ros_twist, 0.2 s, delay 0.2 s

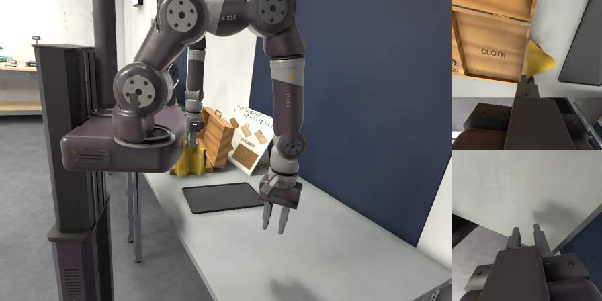R 379 -219 156, -1 0 -100, 87 -50 -1, 29. L 191 401 146, 0 -1 -100, 16 -99 1, 4. Base. Camera 136 -800 562, 16 93 -34, 99 -14 9

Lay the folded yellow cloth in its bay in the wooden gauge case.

right_twist: {linear: {x: 0.000, y: 0.000, z: 0.000}, angular: {x: 0.00, y: 0.00, z: 0.00}}
right_gripper: {position: 0.029}
left_twist: {linear: {x: -0.027, y: 0.162, z: -0.093}, angular: {x: 0.00, y: 0.00, z: 0.00}}
left_gripper: {position: 0.005}
cmd_vel: {linear: {x: 0.000, y: 0.000}, angular: {z: 0.00}}
